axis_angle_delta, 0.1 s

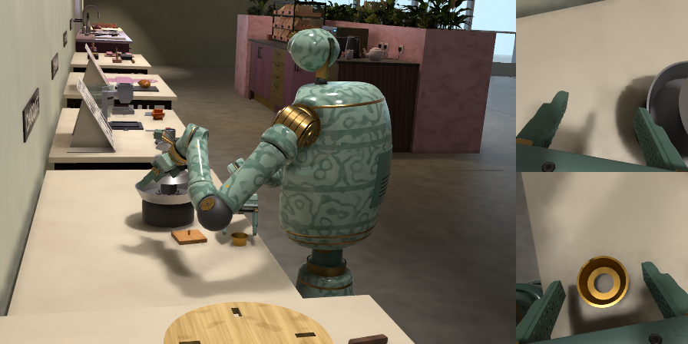R 249 133 40, -30 62 -72, 90 44 0, 83. L 502 245 187, 71 0 -71, 0 -100 0, 70. Base. Camera -492 1874 708, 36 -90 -24, -92 -38 5

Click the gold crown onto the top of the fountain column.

right position: -0.4 0.8 -0.9; rotation: 0.19 -0.88 -0.44 0.1
base: 0.0 0.0 0.0
